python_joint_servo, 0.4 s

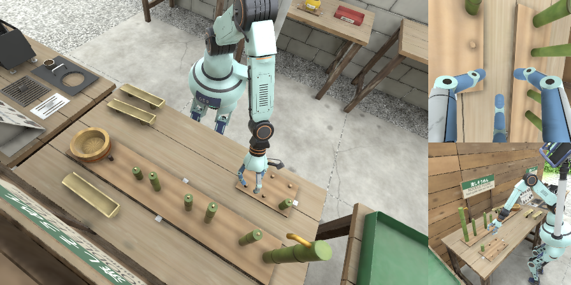R joints -36 34 109 98 -7 -32, 472 345 127, 43 24 -87, 78 -59 22, 53, tips 0 -35 147, 30 17 146, -30 17 147. Torso joints 277. Base. Camera 828 215 891, -53 -9 -84, -34 94 11
arm.servo_j([-0.632, 0.596, 1.899, 1.717, -0.128, -0.552])
arm.gripper.move(0.053)
arm.move_thumb(0.000, -0.035, 0.147)
arm.move_index(0.030, 0.017, 0.146)
arm.move_middle(-0.030, 0.017, 0.147)
torso.move(0.277)
base.move(0.000, 0.000, 0.000)

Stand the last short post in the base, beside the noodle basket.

arm.servo_j([-0.820, 0.719, 1.765, 1.393, -0.280, -0.124])
arm.move_middle(-0.030, 0.017, 0.146)
